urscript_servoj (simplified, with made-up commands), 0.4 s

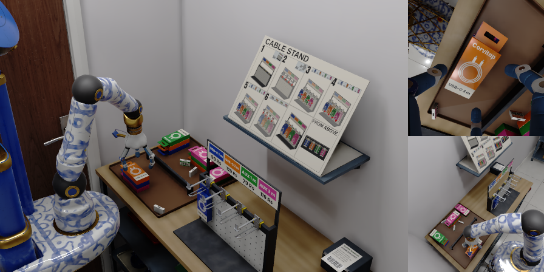R joints 16 13 40 125 -13 45 32, 391 122 108, 1 -1 -100, 100 1 1, 96, tips 0 -56 147, 49 28 147, -48 28 147. Torso joints 477. Base. Camera -404 -1342 1290, 51 67 -54, 79 -61 0
servoj([0.2750, 0.2274, 0.7002, 2.1769, -0.2242, 0.7940, 0.5619])
rq_move(82)
set_thumb([0.000, -0.056, 0.147])
set_index([0.049, 0.028, 0.147])
set_middle([-0.048, 0.028, 0.147])
set_torso([0.477])
set_base([0.000, 0.000, 0.0000])

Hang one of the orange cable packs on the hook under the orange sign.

servoj([0.2545, 0.3271, 0.6863, 2.2073, -0.3301, 0.7003, 0.6618])
rq_move(97)
set_thumb([0.000, -0.051, 0.147])
set_index([0.043, 0.025, 0.147])
set_middle([-0.042, 0.025, 0.147])
